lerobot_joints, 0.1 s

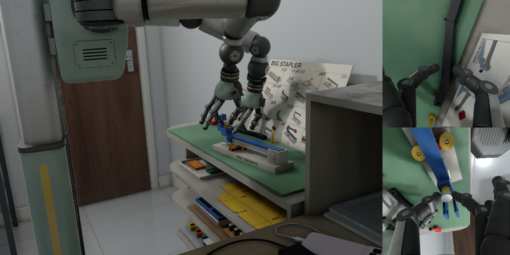R joints 89 14 -102 100 -65 -1 -5, 454 57 893, -3 23 -97, -100 -3 2, 14, tips 0 -17 144, 23 81 144, 0 15 146, -23 78 145. L joints 89 13 -122 62 -73 12 -17, 595 200 819, -11 18 -98, 92 39 -3, 22, tips 0 20 145, 23 -103 129, 0 -19 146, -23 -101 131. Torso joints 755. Base. Camera 30 -1125 1203, 24 94 -25, 96 -26 -6
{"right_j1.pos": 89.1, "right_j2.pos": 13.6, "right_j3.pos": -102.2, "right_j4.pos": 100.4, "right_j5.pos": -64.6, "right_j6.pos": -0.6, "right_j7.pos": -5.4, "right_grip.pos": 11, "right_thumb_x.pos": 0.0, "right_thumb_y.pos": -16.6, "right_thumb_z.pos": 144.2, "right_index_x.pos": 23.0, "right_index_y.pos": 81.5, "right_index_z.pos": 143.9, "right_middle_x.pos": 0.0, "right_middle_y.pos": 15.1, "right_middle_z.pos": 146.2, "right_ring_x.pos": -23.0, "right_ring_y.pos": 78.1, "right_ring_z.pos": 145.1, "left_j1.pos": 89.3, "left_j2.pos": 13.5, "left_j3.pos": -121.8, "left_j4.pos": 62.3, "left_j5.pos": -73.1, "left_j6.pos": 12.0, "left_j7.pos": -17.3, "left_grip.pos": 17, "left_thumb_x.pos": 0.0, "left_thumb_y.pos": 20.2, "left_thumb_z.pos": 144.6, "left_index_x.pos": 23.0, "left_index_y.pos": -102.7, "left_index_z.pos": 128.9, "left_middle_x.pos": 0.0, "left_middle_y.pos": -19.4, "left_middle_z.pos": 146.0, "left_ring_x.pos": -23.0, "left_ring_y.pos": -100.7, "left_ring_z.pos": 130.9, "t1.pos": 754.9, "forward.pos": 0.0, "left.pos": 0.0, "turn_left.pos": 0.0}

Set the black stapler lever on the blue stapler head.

{"right_j1.pos": 89.2, "right_j2.pos": 13.6, "right_j3.pos": -102.2, "right_j4.pos": 100.4, "right_j5.pos": -64.6, "right_j6.pos": -0.6, "right_j7.pos": -5.4, "right_grip.pos": 0, "right_thumb_x.pos": 0.0, "right_thumb_y.pos": -7.3, "right_thumb_z.pos": 140.7, "right_index_x.pos": 23.0, "right_index_y.pos": 81.2, "right_index_z.pos": 144.1, "right_middle_x.pos": 0.0, "right_middle_y.pos": -0.2, "right_middle_z.pos": 140.1, "right_ring_x.pos": -23.0, "right_ring_y.pos": 77.8, "right_ring_z.pos": 145.2, "left_j1.pos": 88.1, "left_j2.pos": 13.1, "left_j3.pos": -122.1, "left_j4.pos": 61.2, "left_j5.pos": -72.1, "left_j6.pos": 11.5, "left_j7.pos": -17.6, "left_grip.pos": 17, "left_thumb_x.pos": 0.0, "left_thumb_y.pos": 20.1, "left_thumb_z.pos": 144.5, "left_index_x.pos": 23.0, "left_index_y.pos": -102.7, "left_index_z.pos": 128.8, "left_middle_x.pos": 0.0, "left_middle_y.pos": -19.2, "left_middle_z.pos": 146.1, "left_ring_x.pos": -23.0, "left_ring_y.pos": -102.7, "left_ring_z.pos": 129.3, "t1.pos": 754.9, "forward.pos": 0.0, "left.pos": 0.0, "turn_left.pos": 0.0}
